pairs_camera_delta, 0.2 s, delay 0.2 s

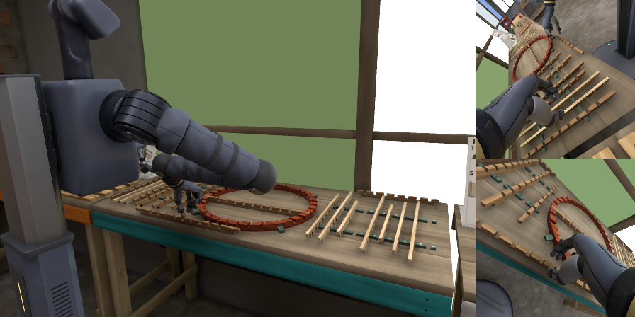R -177 184 1160, 4 97 24, 50 -23 84, 24, tips 15 27 124, 24 66 125, 6 66 125, -10 40 66, -22 39 60. L -457 28 1492, 4 97 23, -79 -11 60, 24, tips 15 -27 124, 23 -66 125, 6 -66 125, -10 -40 67, -21 -39 60. Base. Camera 1269, -4 -97 -23

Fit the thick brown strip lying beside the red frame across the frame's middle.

R: position x=+1 y=+4 z=+2 rotation rx=-0.1 ry=-0.1 rz=+0.0 grip=-2 thumb thumb_x=+0 thumb_y=+2 thumb_z=+0 index index_x=+0 index_y=-2 index_z=+0 middle middle_x=+0 middle_y=-2 middle_z=+0 ring ring_x=+0 ring_y=+0 ring_z=+0 little little_x=+0 little_y=+0 little_z=-1 | L: position x=+0 y=+0 z=+0 grip=-1 thumb thumb_x=+0 thumb_y=+0 thumb_z=+0 index index_x=+0 index_y=+0 index_z=+0 middle middle_x=+0 middle_y=+0 middle_z=+0 ring ring_x=+0 ring_y=+0 ring_z=+0 little little_x=+1 little_y=-1 little_z=+0
